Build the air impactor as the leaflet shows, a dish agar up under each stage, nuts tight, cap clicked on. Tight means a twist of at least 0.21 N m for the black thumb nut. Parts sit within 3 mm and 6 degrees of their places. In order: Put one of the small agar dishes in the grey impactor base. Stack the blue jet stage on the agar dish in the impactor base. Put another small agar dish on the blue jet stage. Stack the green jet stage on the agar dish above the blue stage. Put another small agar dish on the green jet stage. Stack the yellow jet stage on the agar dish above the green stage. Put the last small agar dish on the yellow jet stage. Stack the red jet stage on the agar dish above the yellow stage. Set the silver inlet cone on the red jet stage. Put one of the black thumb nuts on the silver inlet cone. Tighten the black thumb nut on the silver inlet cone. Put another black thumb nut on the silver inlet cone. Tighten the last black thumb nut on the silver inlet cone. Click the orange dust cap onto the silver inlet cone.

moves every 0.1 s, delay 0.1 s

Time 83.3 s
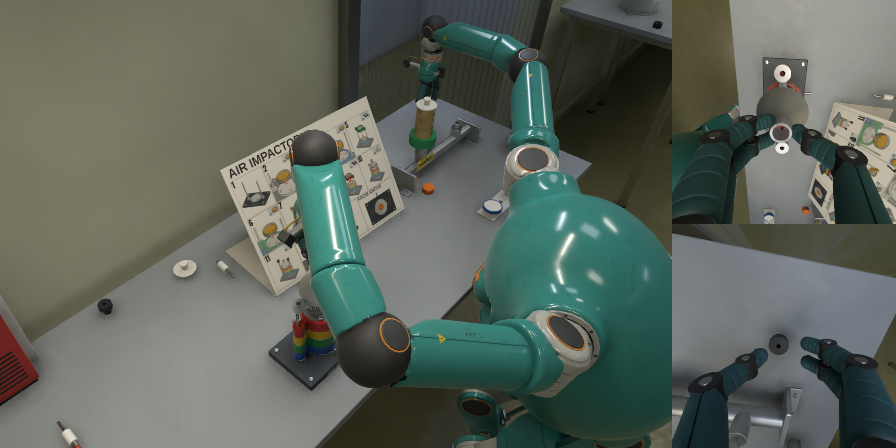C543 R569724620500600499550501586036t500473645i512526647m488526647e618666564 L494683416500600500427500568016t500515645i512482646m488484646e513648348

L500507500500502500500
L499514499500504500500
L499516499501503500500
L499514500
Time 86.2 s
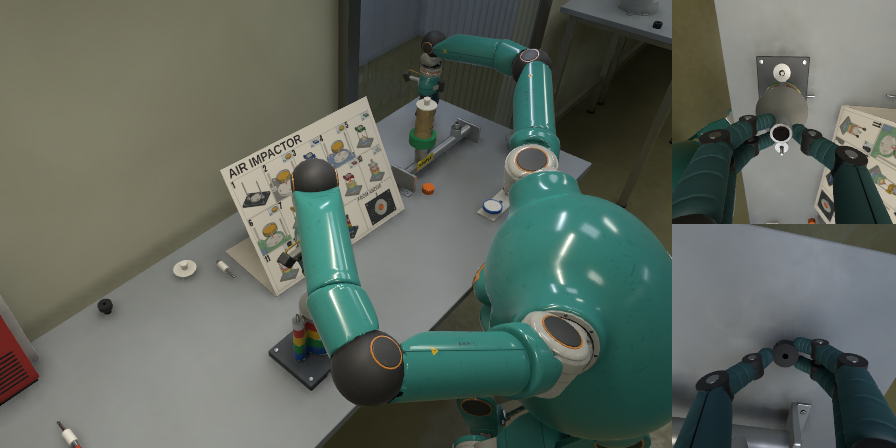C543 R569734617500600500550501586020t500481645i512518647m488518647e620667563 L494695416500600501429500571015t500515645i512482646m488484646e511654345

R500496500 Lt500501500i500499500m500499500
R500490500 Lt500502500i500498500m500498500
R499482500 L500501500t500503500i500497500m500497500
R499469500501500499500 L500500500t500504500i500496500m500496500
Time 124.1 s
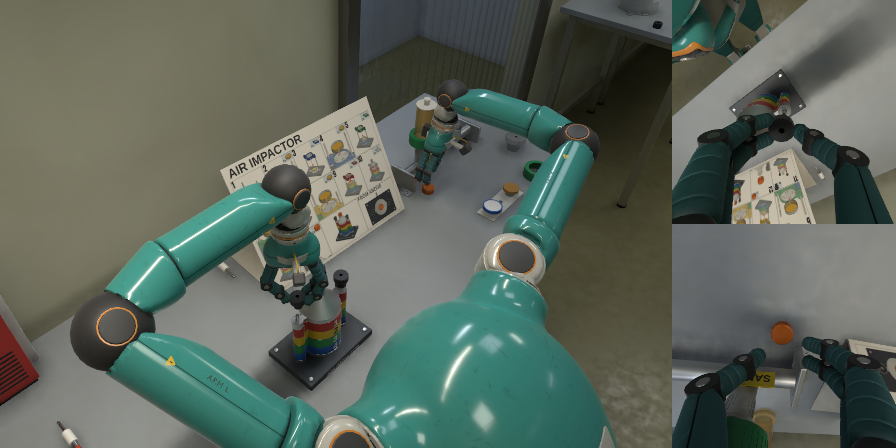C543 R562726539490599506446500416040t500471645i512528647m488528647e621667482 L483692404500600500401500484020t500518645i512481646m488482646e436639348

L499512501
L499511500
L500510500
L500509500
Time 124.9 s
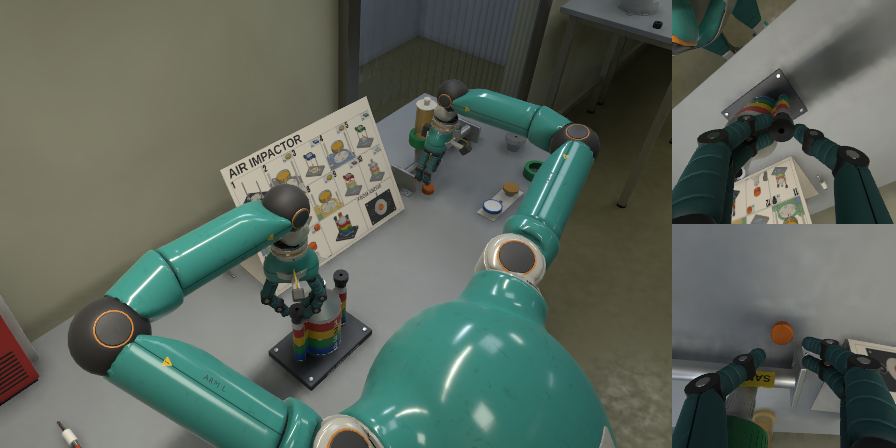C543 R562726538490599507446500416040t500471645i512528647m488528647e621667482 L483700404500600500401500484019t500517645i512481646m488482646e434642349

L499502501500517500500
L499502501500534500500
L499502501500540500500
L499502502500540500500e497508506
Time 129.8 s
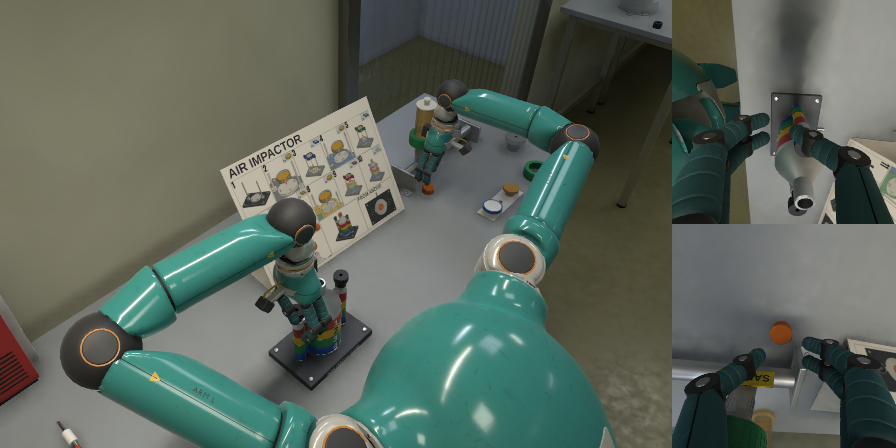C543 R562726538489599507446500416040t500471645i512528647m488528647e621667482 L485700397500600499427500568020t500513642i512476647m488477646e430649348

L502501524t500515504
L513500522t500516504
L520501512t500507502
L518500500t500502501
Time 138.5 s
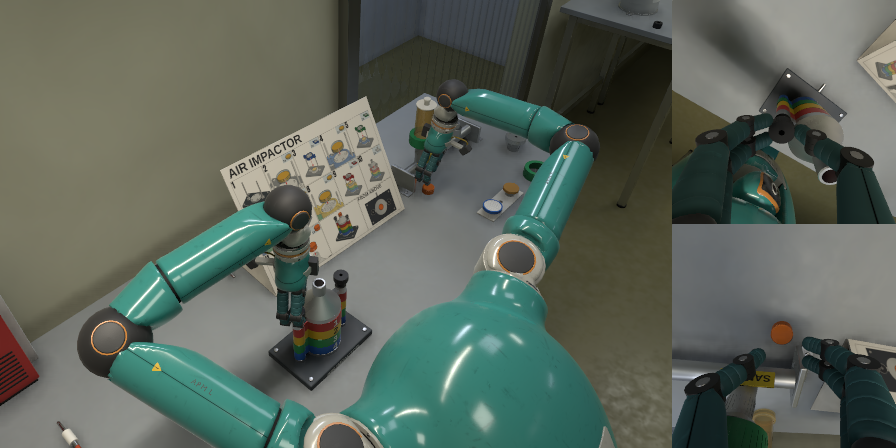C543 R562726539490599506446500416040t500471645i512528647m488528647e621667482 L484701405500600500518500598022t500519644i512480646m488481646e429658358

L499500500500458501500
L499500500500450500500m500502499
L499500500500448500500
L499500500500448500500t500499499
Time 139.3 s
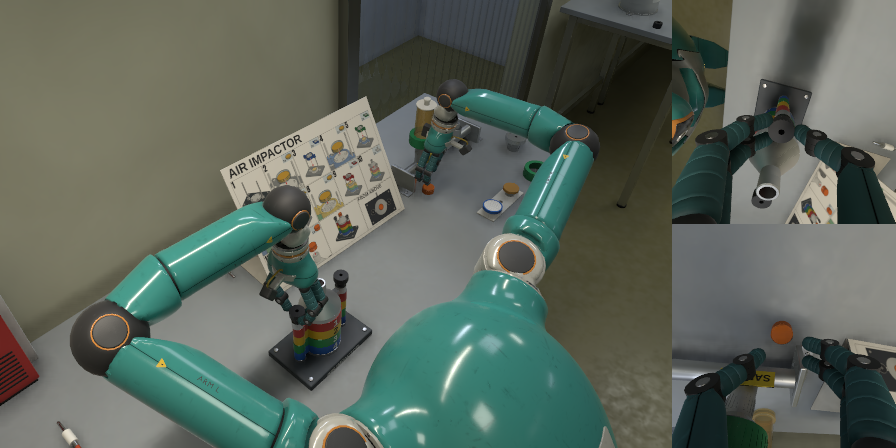C543 R562726539489599507446500416040t500471645i512528647m488528647e621667482 L483701405500600500410500544022t500519644i512480646m488480645e431648352

L500500499500451500500t500499500i500502499m500502500
L500500500500470500500t500488496i500511497m500510497
Lt500477490i500520493m500518493
Lt500474487i500522491m500520492
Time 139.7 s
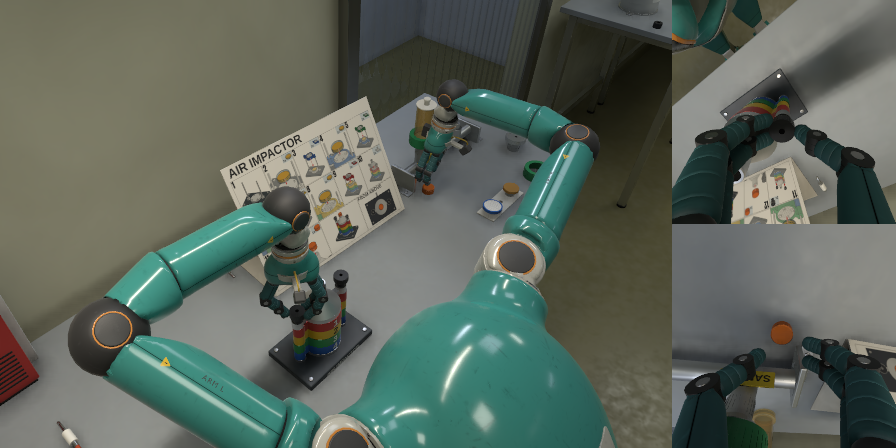C543 R562726539490599506446500416040t500471645i512528647m488528647e621667482 L483701404500600500402500481020t500519644i512481645m488482645e433644350

L500500500500501500500t500473487i500523491m500520492
L500500500500504500500
L500500500500509500500
L500500501500525500500e499503503
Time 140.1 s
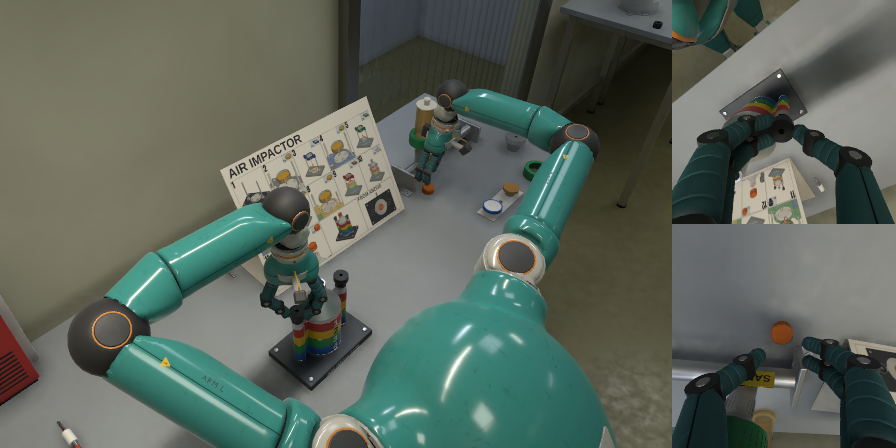C543 R562726539490599506446500416040t500471645i512528647m488528647e621667482 L483701404500600500402500482018t500517643i512481646m488484645e433644350

L501500501500542500500
L501500500500550500500
L500500499500551500500t500475487i500525490m500517493
L500500498501551501500
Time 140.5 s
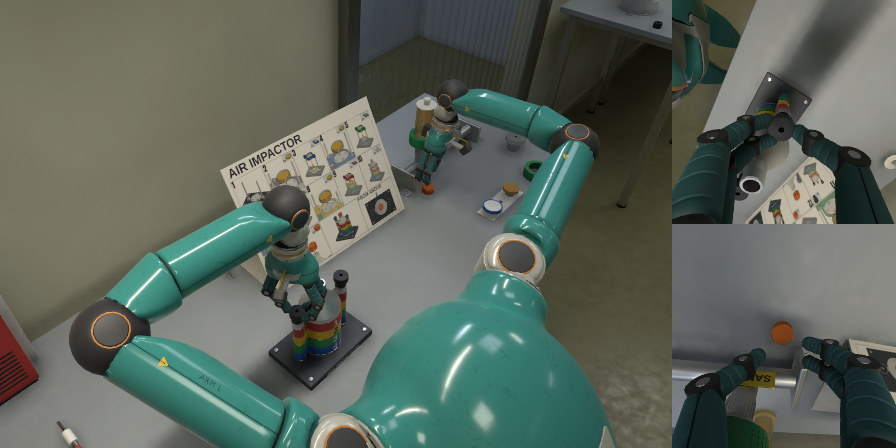C543 R562726539490599506446500416040t500471645i512528647m488528647e621667482 L483701405501600500406501534016t500516643i512480646m488486645e431647352

L500500498501552501500
L499500498500552500500e497511506
L498500498500552500500i500527489m500515493
L496500497500552501500t500474486i500530487
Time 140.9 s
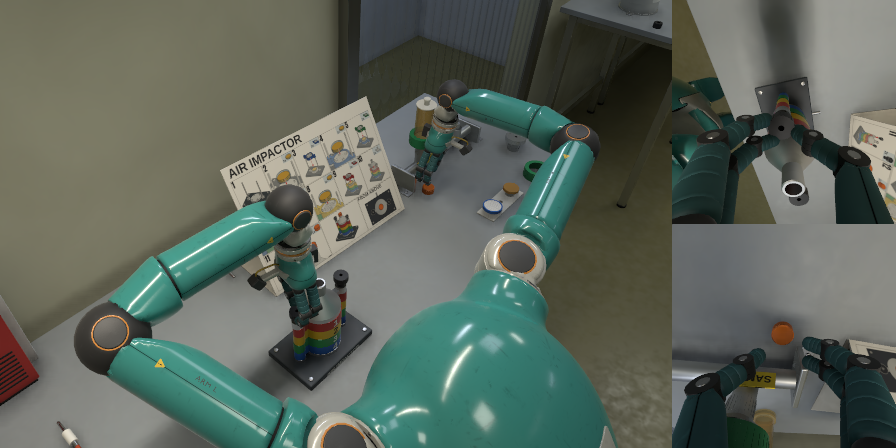C543 R563726539489599506446500416040t500471645i512528647m488528647e621667482 L484701406501600500455500589014t500515643i512479647m488490644e430653356

L495500497500549501500i500532486m500509496
L494500498501531501500i500529489m500510495
hold
L492500499500503501500
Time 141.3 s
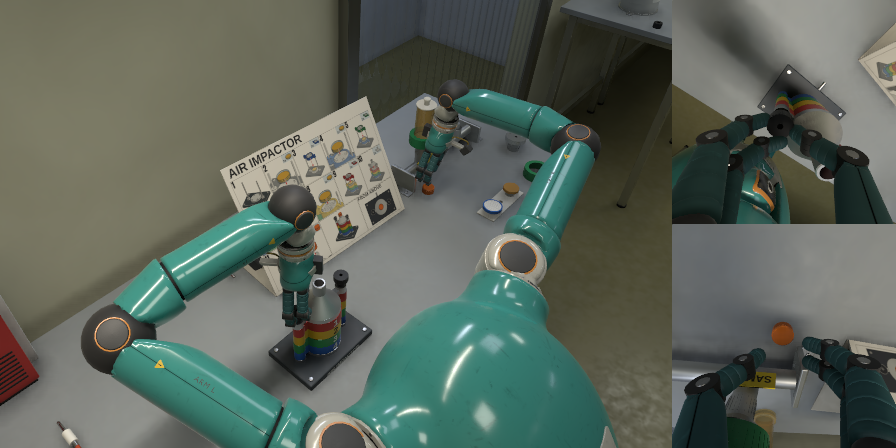C543 R563726539489599506446500416040t500471645i512528647m488528647e621667482 L485701405500600500517500599009t500514643i512478647m488498641e429658359

hold
hold
R499506500
R501512501
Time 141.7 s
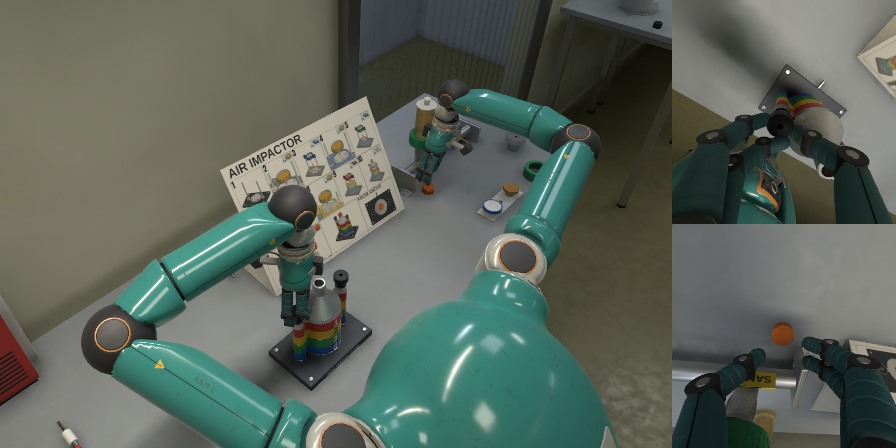C543 R563726539489599506446500416040t500471645i512528647m488528647e621667482 L485701405500600500519500598009t500514643i512478647m488500640e429658359

R501517501
R500519500
R499517500
R499513500t500503500i500496500m500496500
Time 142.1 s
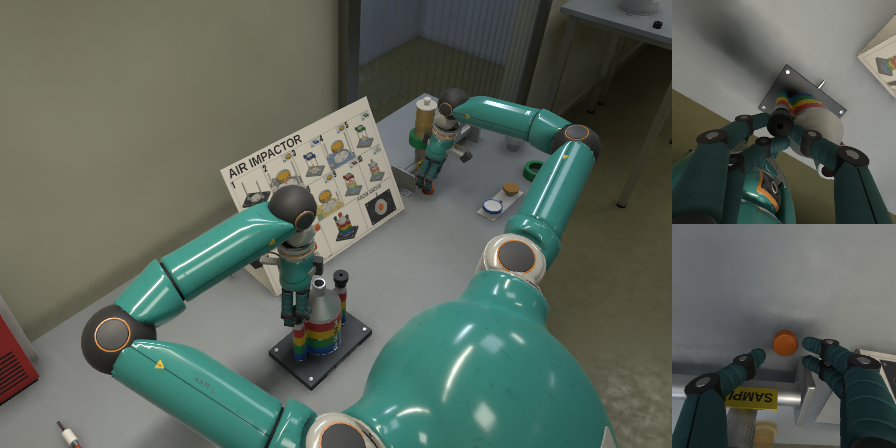C543 R564733539490599506446500416040t500471645i512528647m488528647e621668482 L485701405500600500519500598009t500514643i512478647m488500640e429658359

R499508500t500504500i500495500m500495500
R498504500t500504500i500495500m500495500
Rt500504500i500495500m500495500
Rt500504500i500495500m500495500
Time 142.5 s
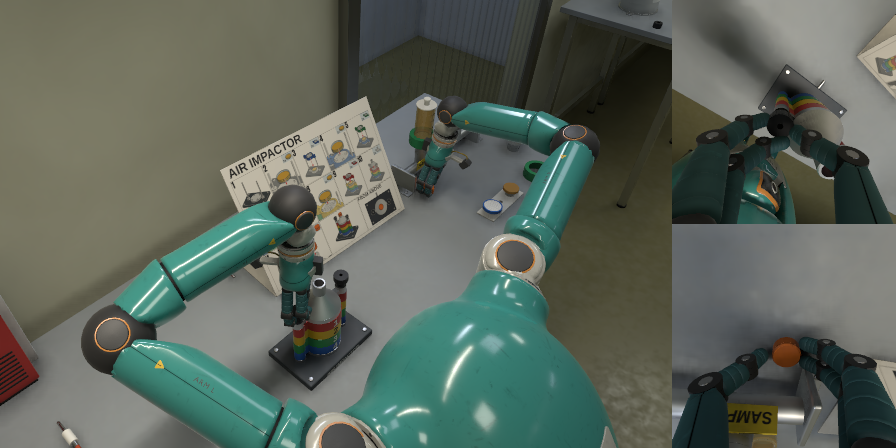C543 R564737539489599506446500416032t500475645i512524646m488524647e621668482 L485701405500600500519500598009t500514643i512478647m488500640e429658359

Rt500504500i500495500m500495500
Rt500499500i500495500m500495500
Rt500501500i500499500m500499500
Rt500505499i500497499m500497499
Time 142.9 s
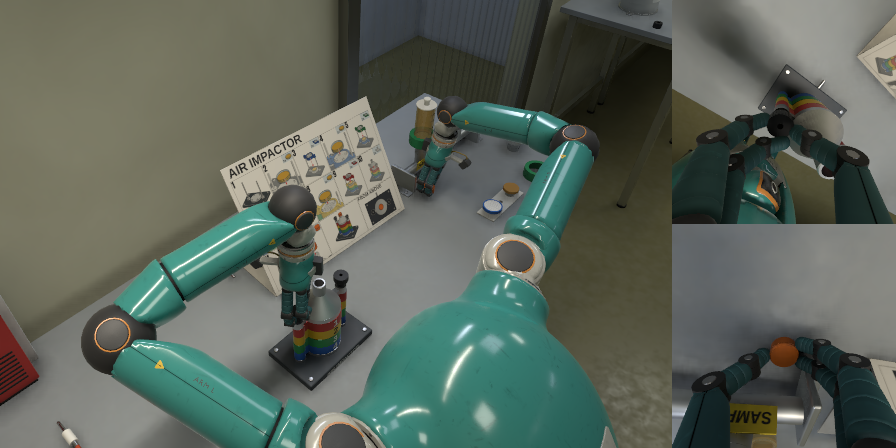C543 R564737539489599506446500416026t500476645i512520647m488519647e621668482 L485701405500600500519500598009t500514643i512478647m488500640e429658359

Rt500510497i500496498m500496498
Ri500495498m500494498
Rt500509497i500494498m500493497
Rm500493498
Rt500508498
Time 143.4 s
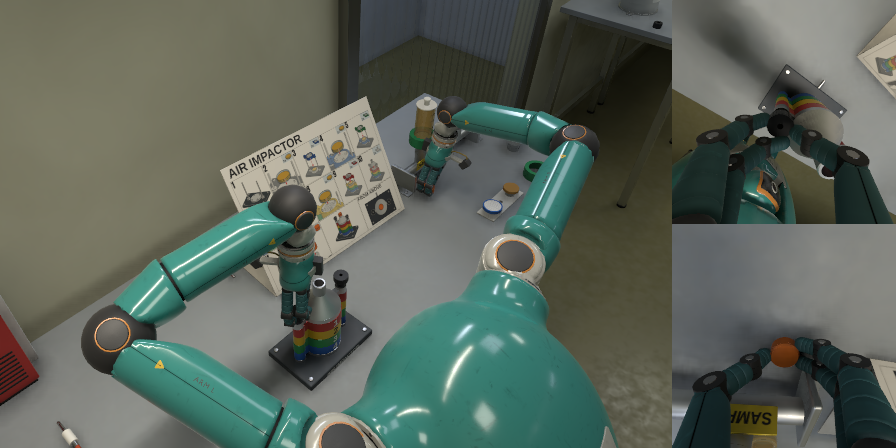C543 R564737539489599506446500416024t500478645i512520646m488519646e621668482 L485701405500600500519500598009t500514643i512478647m488500640e429658359

hold
R498500500
R497500500
hold
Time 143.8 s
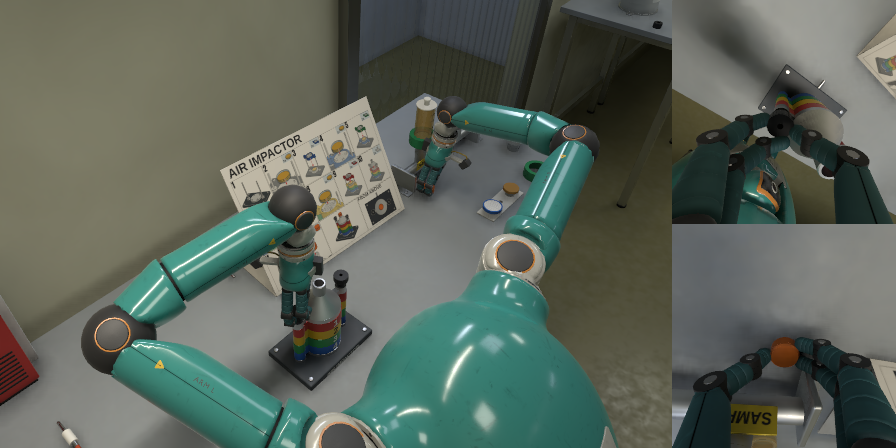C543 R564737539489599506446500416024t500478645i512520646m488519647e621668482 L485701405500600500519500598009t500514643i512478647m488500640e429658359

hold
hold
R498498499 Lt500487494i500516495m500502498
R498495499 L492499499t500499500i500501500m500501500
R498487500 Lt500501500i500499500m500498500
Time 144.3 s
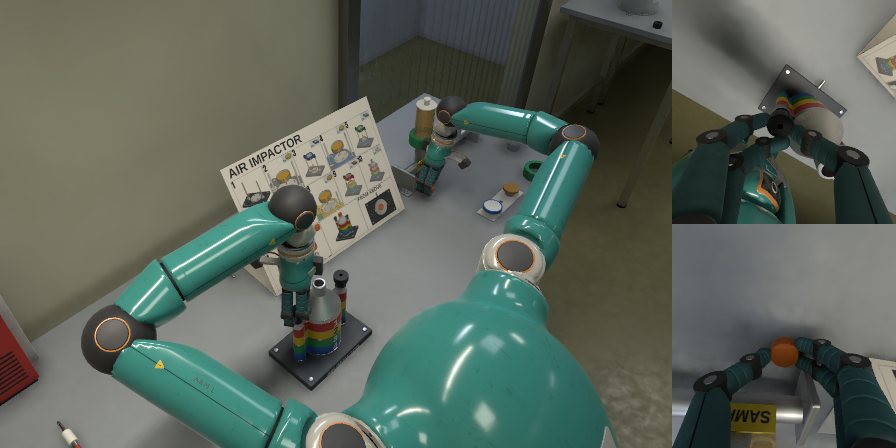C543 R563736539489599507446500416024t500478645i512520646m488519647e620668482 L485701405500600500519500598010t500515643i512477648m488500640e429658359

R499476499 Lt500502500i500497500m500496501
R502461494 L493500500t500502499i500496499m500494501
R506452484 Lt500505500i500496499m500484504
R512459466500499499500 Lt500507501i500499499m500476506
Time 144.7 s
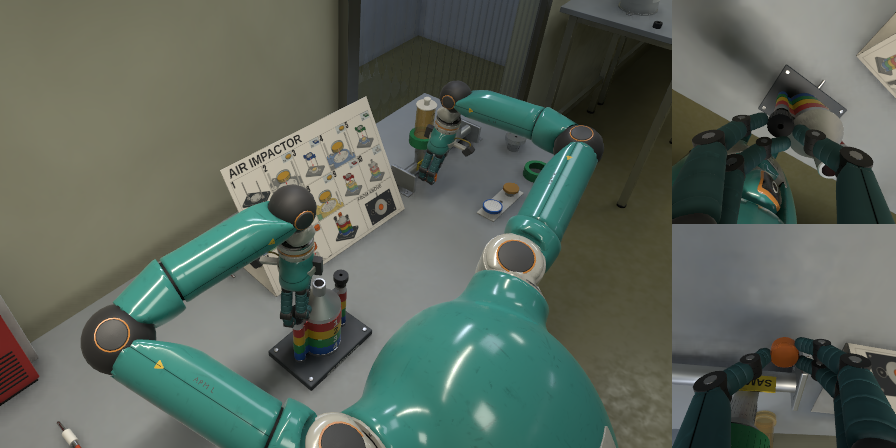C543 R564724537489599507446500416024t500478645i512520646m488519647e622667481 L485701405500600500520500598014t500518643i512474647m488500639e429658359

R513472450500497499500e530508477 L493498499t500505502i500502500m500470508
R498479443500491500500e522510483 L493491498i500503500m500466509
R480481442499485500500 L492482498t500501501m500466508
R468483445499482499500 L491471497m500487503e504479487
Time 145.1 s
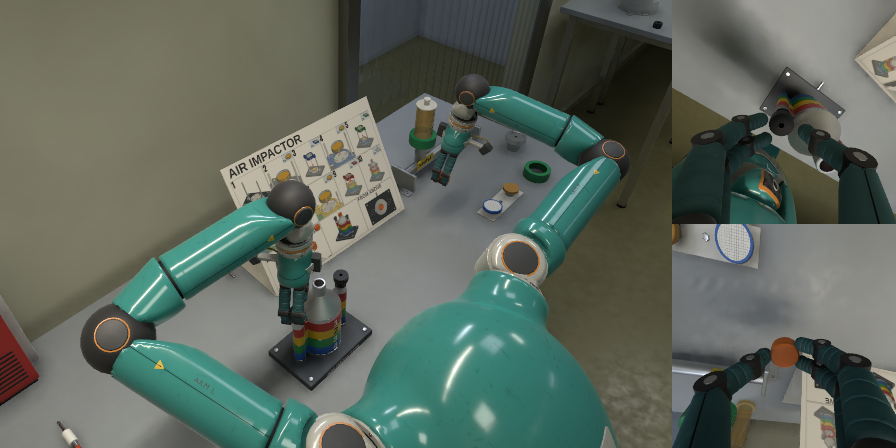C543 R566711516489599507454501411024t500478645i512520646m488519647e633670473 L484697405500600500519500598033t500524645i512475647m488473647e429657359

R463485447499480499500 L488465492t500501500m500505500e503474476
R462484447499480500500 L473477482502500499500m500511499e492492462
R461484447499480500500 L457496473503500497500m500509499e482512448
R459484447499479500500 L449508468503500497500m500505499e482520440
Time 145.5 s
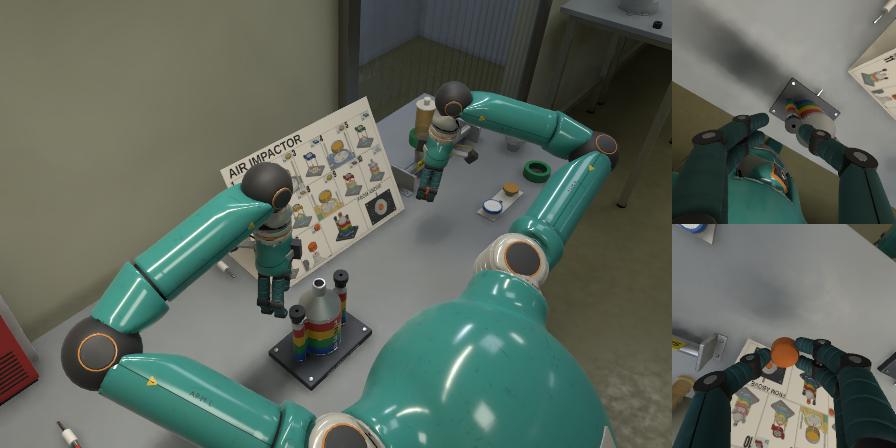C543 R551704493488599504481501402024t500478645i512520646m488519647e628668476 L475687399501600502519498598034t500525645i512476647m488472647e429651349

R460484448499480500500 L450511468503500499500e488520441
R462484449499480500500 L455510470502500500500e495516446
R462484449499480500500 L460509474
R462484449499480500500 L469509481498500502500
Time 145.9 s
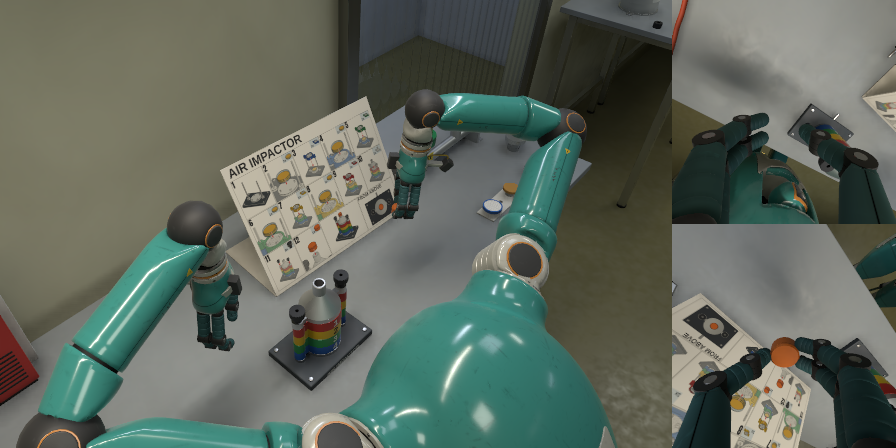C543 R533697470488599500511501401024t500478645i512520646m488519647e613660484 L454691386503600505519494598033t500525645i512476647m488475647e423659323

R462484449499481500500e447473506 L480507488495500503500
R462484450499481501500e444472500 L491503495495500502500
R462484450499480501500e442474495
R461486449499480500500e440476490 L500500500
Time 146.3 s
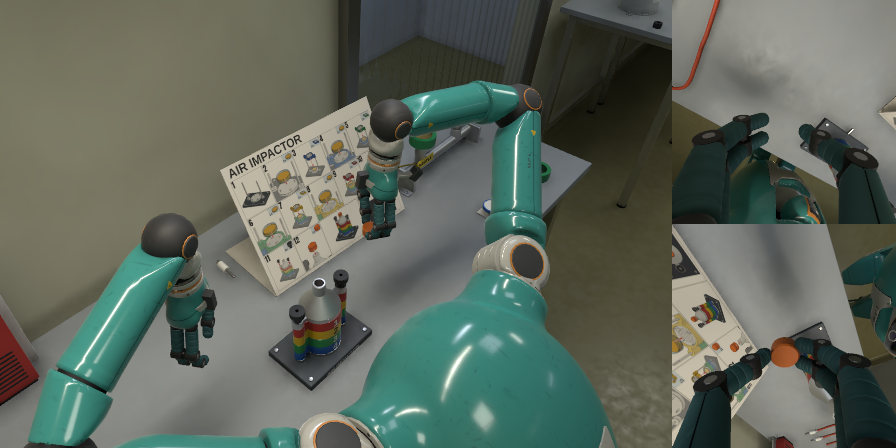C543 R516689448489599496540501408024t500478645i512520646m488519647e589648487 L447693381501600500519500598033t500525645i512476647m488475647e423661316

R461489448499480500500
R463493450499481500500
R466498454499482501500
R474500465499486501500
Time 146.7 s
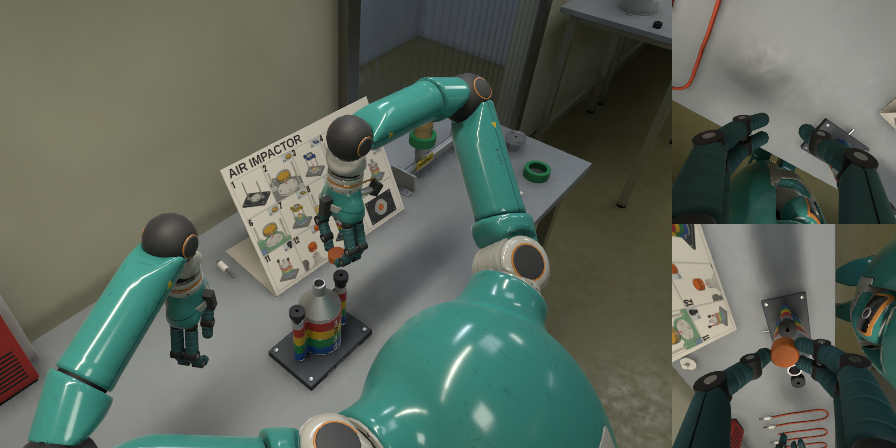C543 R500685425492599493565500424024t500478645i512520646m488519647e562639481 L447693381500600500519500598033t500525645i512476647m488475647e423661316

R483500478500491501500
R492500490
R498500497
R500500500
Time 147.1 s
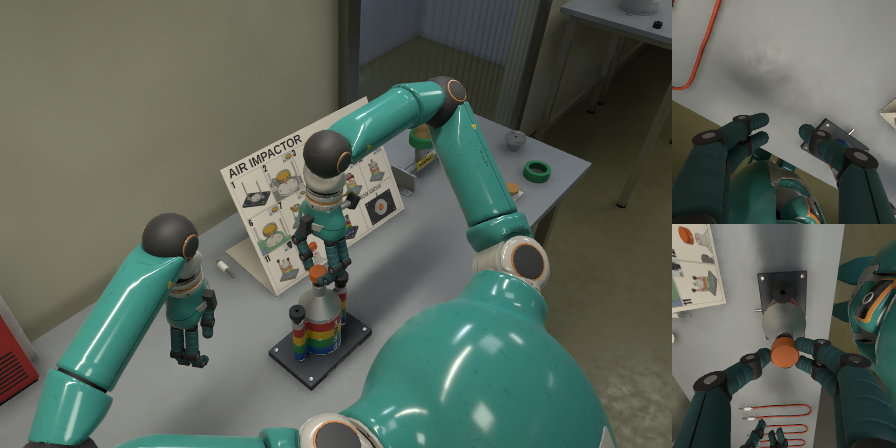C543 R493685417492599492573500432024t500478645i512520646m488519647e549637475 L447693381500600500519500598033t500525645i512476647m488475647e423661316

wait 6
R501500500
hold
R501500500
hold
hold
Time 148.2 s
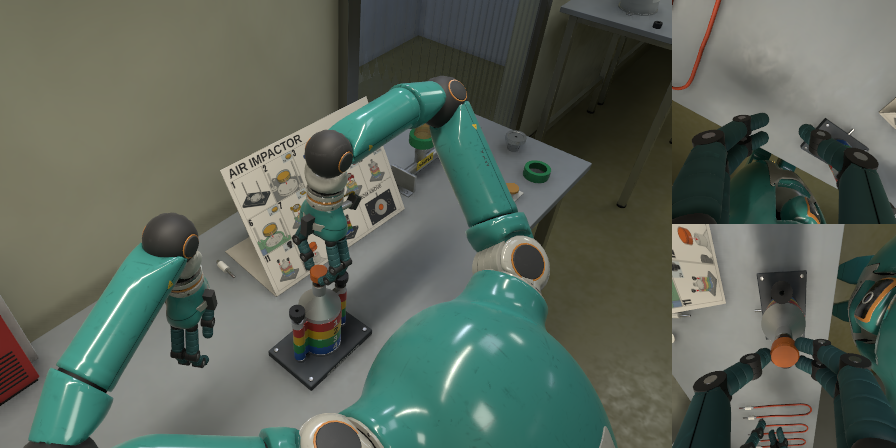C543 R494685417491599491573501432024t500478645i512520646m488519647e550638475 L447693381500600500519500598033t500525645i512476647m488475647e423661316

R500505501e501500500
R500511501e501501501
R500512501
R500510500
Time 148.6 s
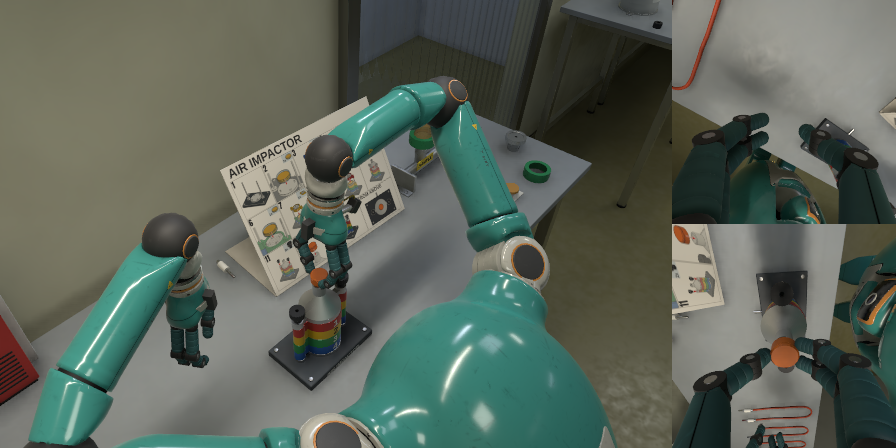C543 R494688417491599491573500432024t500478645i512520646m488519647e550638475 L447693381500600500519500598033t500525645i512476647m488475647e423661316

R500509500
R500507500
R500504500
R500502500
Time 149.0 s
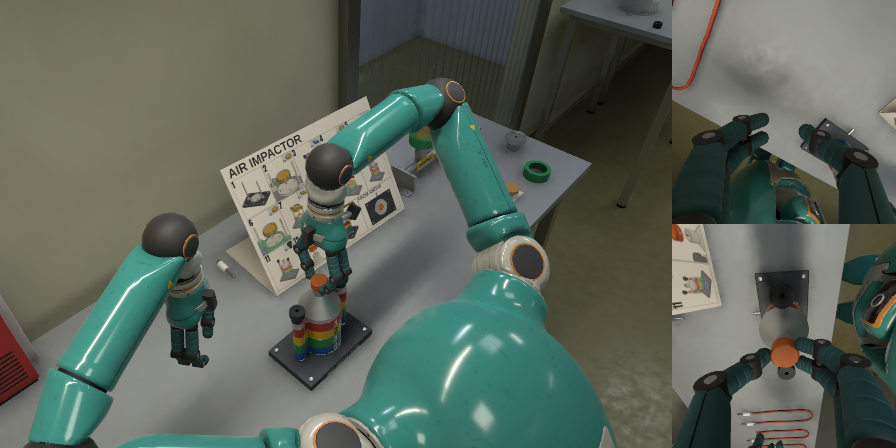C543 R493692417491599491573501432024t500478645i512520646m488519647e549639476 L447693381500600500519500598033t500525645i512476647m488475647e423661316

hold
hold
R500499500t500507498i500496499m500495498
Rt500502500i500499500m500498500
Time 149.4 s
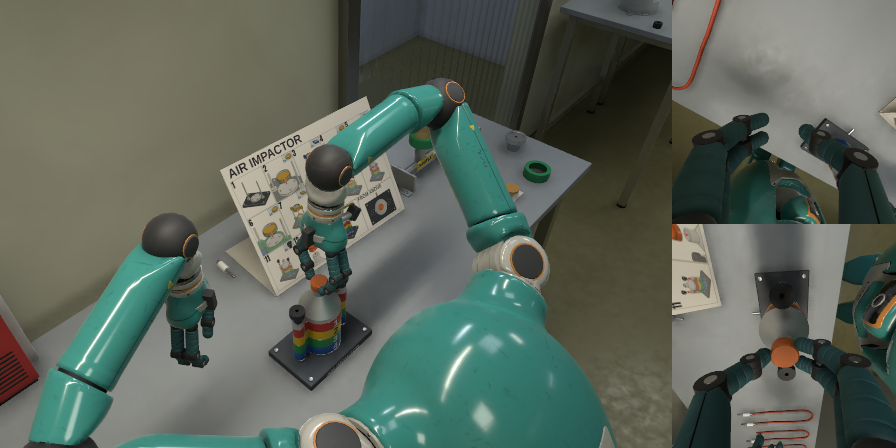C543 R493692417491599491573501432024t500478645i512520646m488519647e549639476 L447693381500600500519500598033t500525645i512476647m488475647e423661316

R500499500t500499500i500501500m500501500
Rt500498500i500502500m500502500
Rt500497500i500503500m500503500
R500498500500500499500
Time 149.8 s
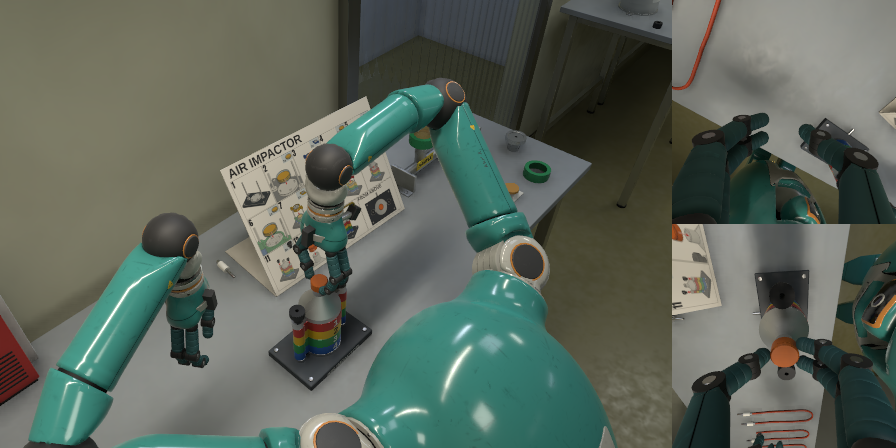C543 R493692417491599491573501432028t500476646i512521646m488521647e549639476 L447693381500600500519500598033t500525645i512476647m488475647e423661316

R500492499502500497500i500502500m500503500
R501487497505500496500i500502500
R507490492506499495500m500502500
R512496488506500495500
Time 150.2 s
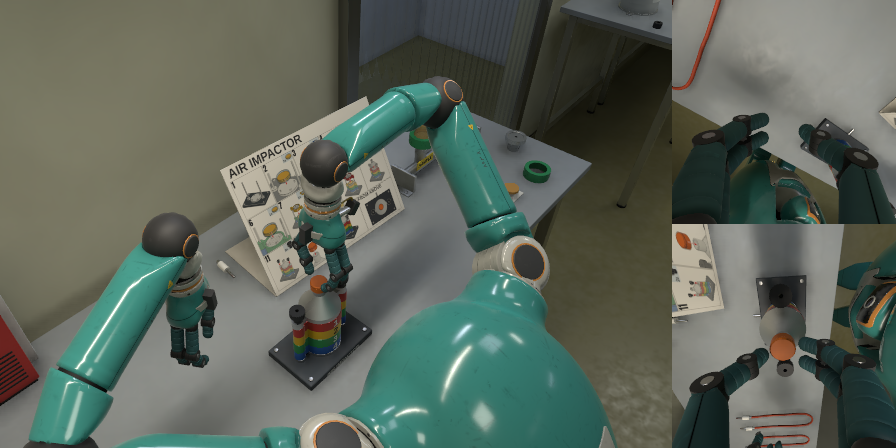C543 R494688416496600496573500432033t500474646i512524647m488524647e548637474 L447693381500600500519500598033t500525645i512476647m488475647e423661316

R511503489504500496500
R507508493
R503510497
R501511499499500500500
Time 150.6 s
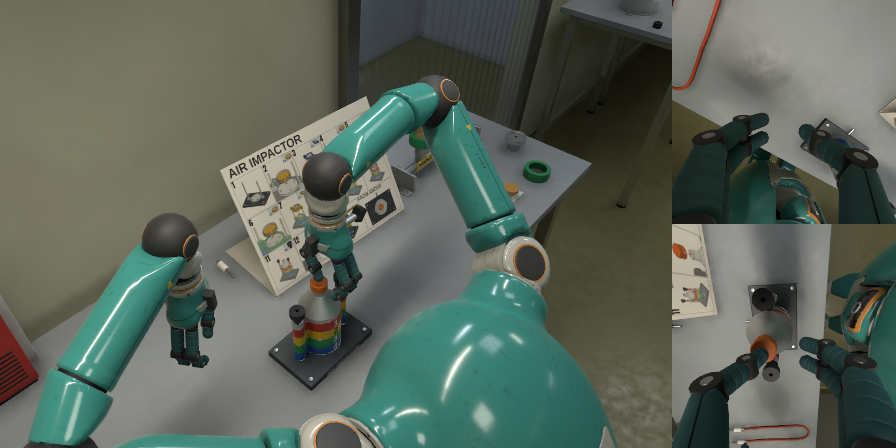C543 R498689412500600501573501432034t500474645i512525647m488525647e545634470 L447693381500600500519500598033t500525645i512476647m488475647e423661316

R501514500
R501516500t500500501
R501515499
R501515499
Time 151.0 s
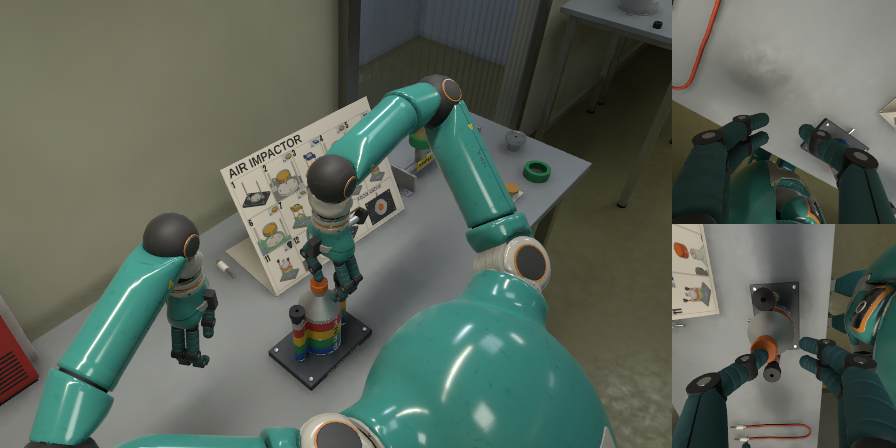C543 R498690413497600502573503432033t500474644i512525647m488525647e545634470 L447693381500600500519500598033t500525645i512476647m488475647e423661316

hold
Rt500499503
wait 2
R501508499t500499503
R500501500
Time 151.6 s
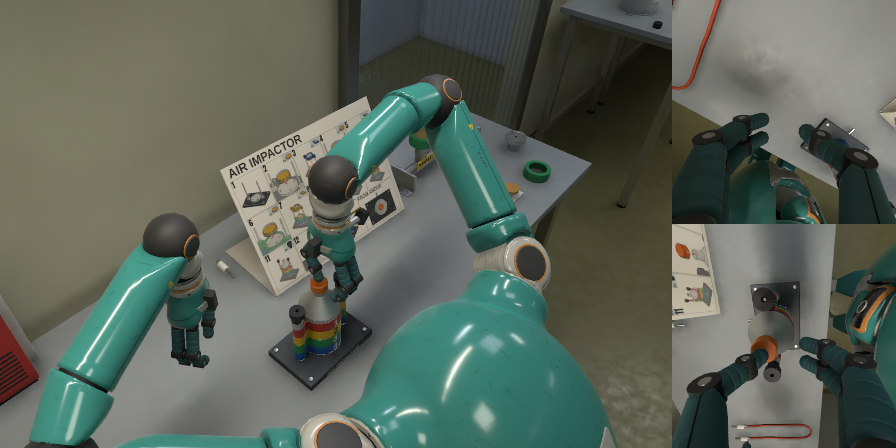C543 R498690413496600502573504432033t500474644i512525647m488525647e546634470 L447693381500600500519500598033t500525645i512476647m488475647e423661316

R494499505
R489498510 L500500500
R488501511
R490506510t500500499
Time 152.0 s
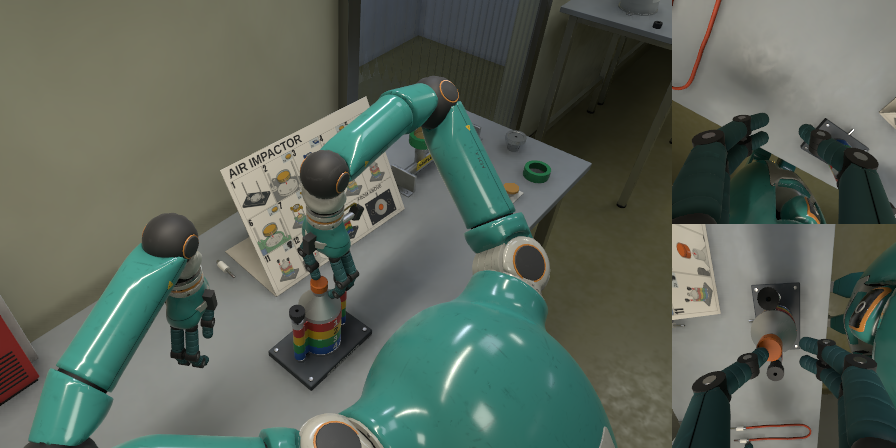C543 R496689414499600501573501432034t500474647i512525647m488525647e545635470 L447693381500600500519500598033t500525645i512476647m488475647e423661316

R494510505e499503502
R498511501
R500507500t500500499
hold
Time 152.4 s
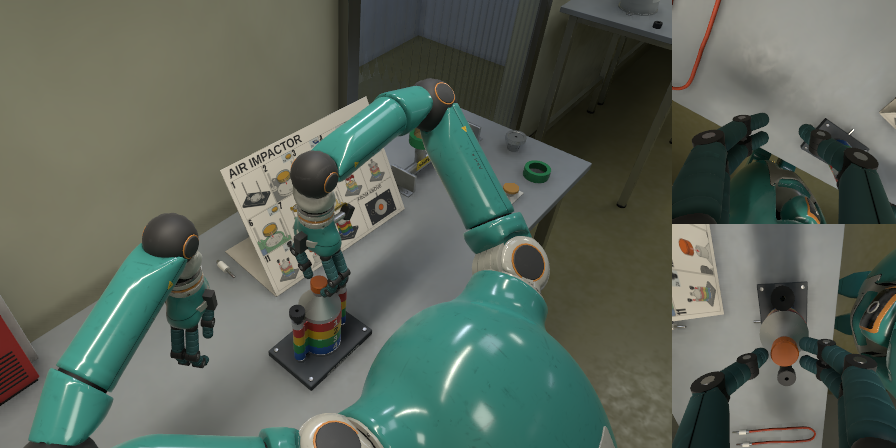C543 R493693417500600500573500432034t500474646i512525647m488525647e544637472 L447693381500600500519500598033t500525645i512476647m488475647e423661316

hold
Rt500505500i500496500m500495500
Ri500495500
Rt500505500i500495500m500494500
Rt500500499i500495500m500494500
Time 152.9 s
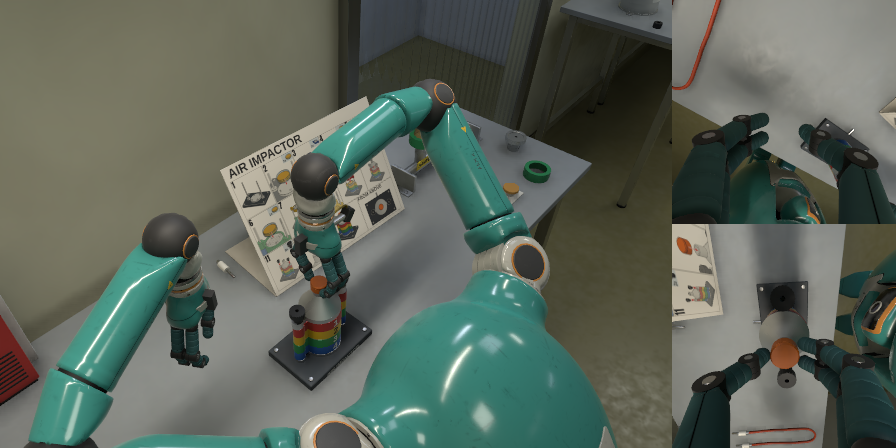C543 R493693417500600500573500432028t500477646i512522647m488522647e544637472 L447693381500600500519500598033t500525645i512476647m488475647e423661316

Rt500502499i500499499m500498499
Rt500505499i500498499m500498499
hold
R500498500
R500497500t500504499m500497499
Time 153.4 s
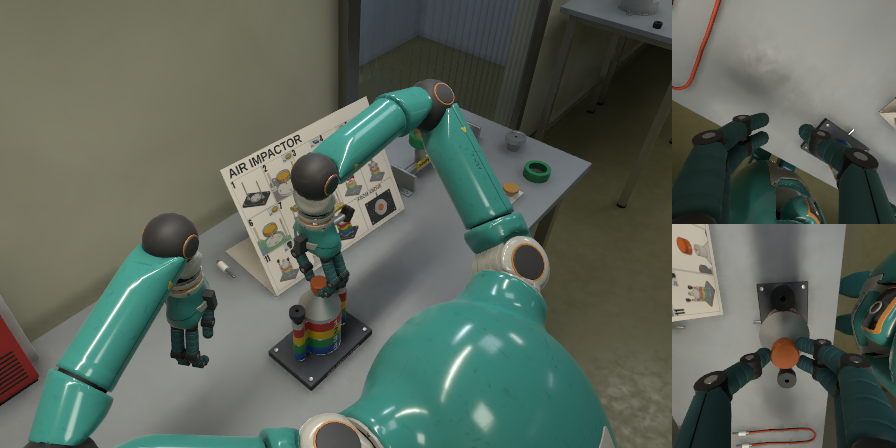C543 R493693417500600500573500432025t500478646i512520646m488520647e544637472 L447693381500600500519500598033t500525645i512476647m488475647e423661316

R500497500
hold
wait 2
R500498500t500502500i500499500m500498500
Rt500499500i500499500m500499500
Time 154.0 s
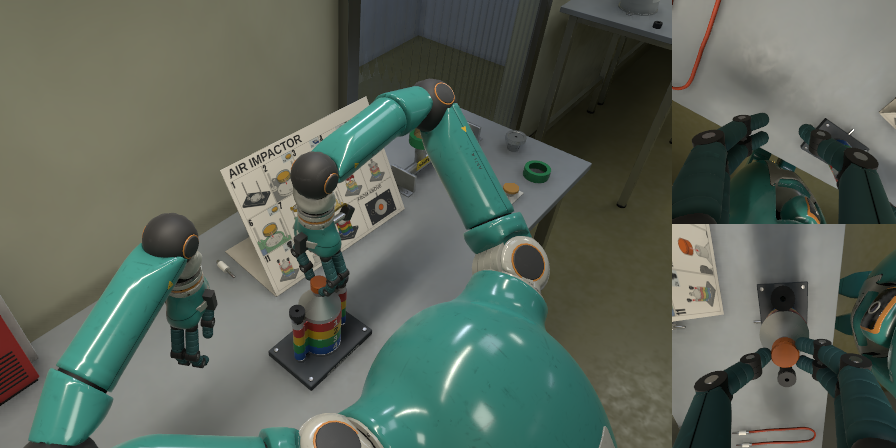C543 R493692417500600500573500432025t500478646i512520646m488521647e544637472 L447693381500600500519500598033t500525645i512476647m488475647e423661316

R500498500t500498500i500502500m500501500
Rt500497500i500503500m500503500
Rt500497500i500504500m500504500
R500498501m500504500
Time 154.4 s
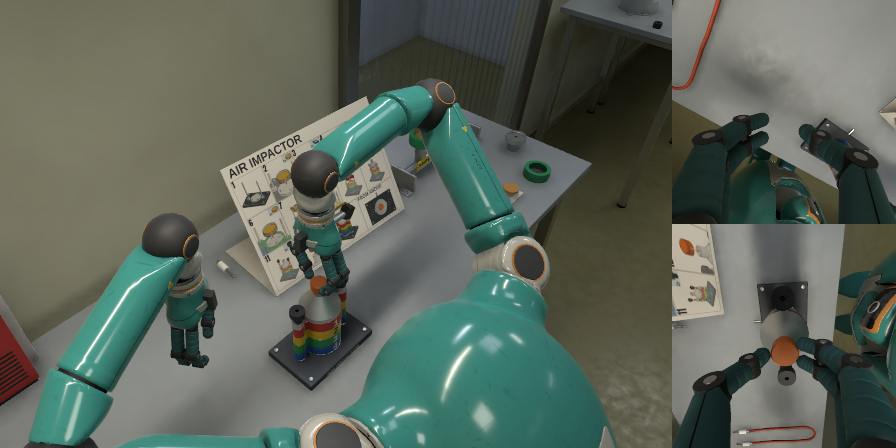C543 R493691417500600500573500432029t500476646i512522647m488522647e544637471 L447693381500600500519500598033t500525645i512476647m488475647e423661316

R502490504
R505483511t500498499i500503500m500503499
R513484529t500490499i500511500m500510499
R521489547
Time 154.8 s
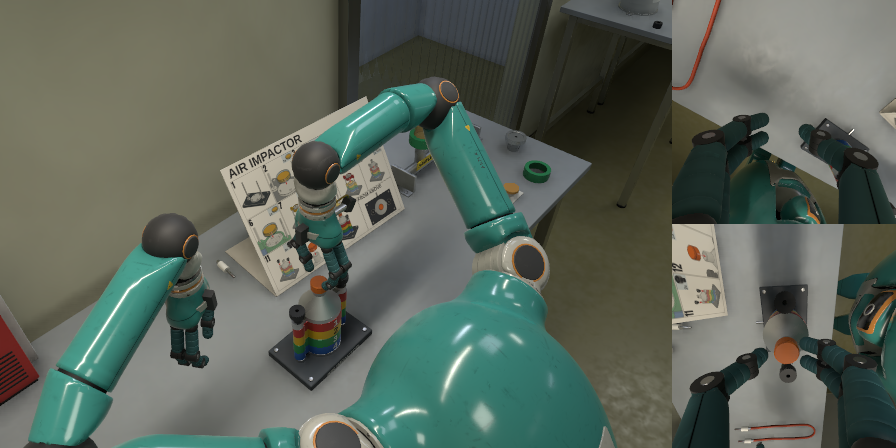C543 R495687421500600500574500432037t500473646i512526647m488527647e550637474 L447693381500600500519500598033t500525645i512476647m488475647e423661316

R525493557
R526494560t500497500e548514523
R526493561e548514518
R526494560e545515514
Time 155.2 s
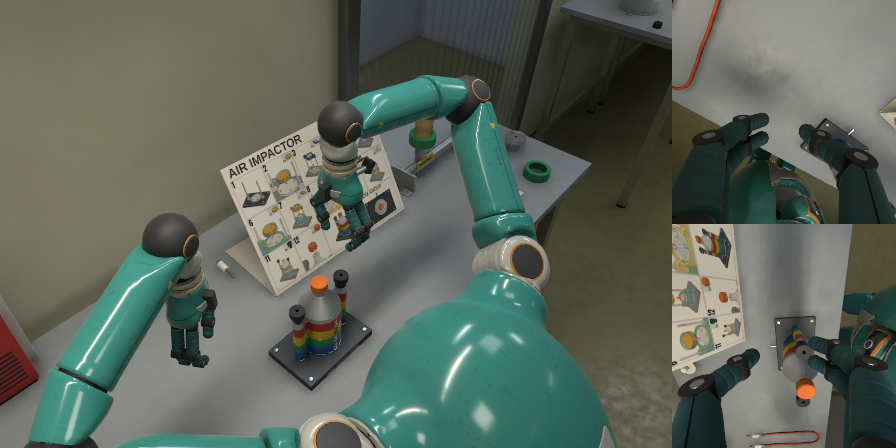C543 R504683442500600499573500432054t500464645i512535647m488535646e565641483 L447693381500600500519500598033t500525645i512476647m488475647e423661316

R525494558
R523494554
R518496541501500500500
R512498526
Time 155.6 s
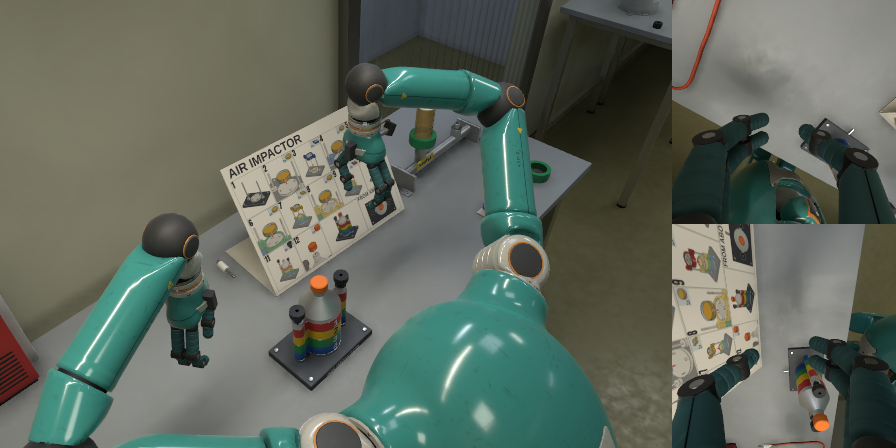C543 R516681468500600499573499432055t500464645i512535647m488535646e582648488 L447693381500600500519500598033t500525645i512476647m488475647e423661316

R505499512
R501499504
hold
hold
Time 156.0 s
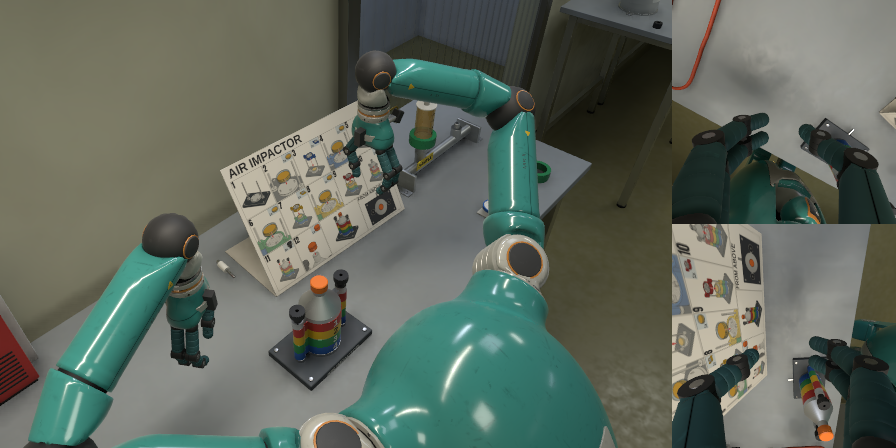C543 R519680475500600500573500432055t500464645i512535647m488535646e586650488 L447693381500600500519500598033t500525645i512476647m488475647e423661316

hold
hold
hold
hold
